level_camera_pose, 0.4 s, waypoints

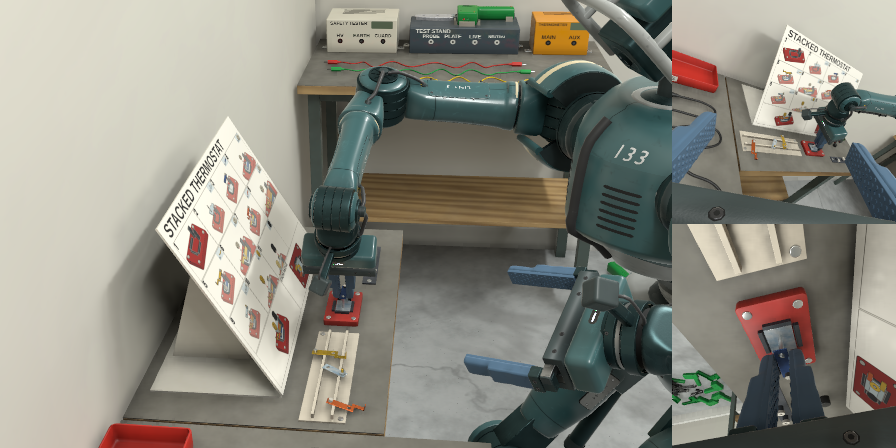R -3 709 1142, 4 91 42, -99 0 11, 11. L 160 486 718, -78 23 58, 48 -37 79, 110. Base. Camera 754, -1 46 89, 100 2 0
R499677536504591542401500511011 L540621430422523558548463579110 B500500500

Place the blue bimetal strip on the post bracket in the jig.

R499681536504591542401500511010
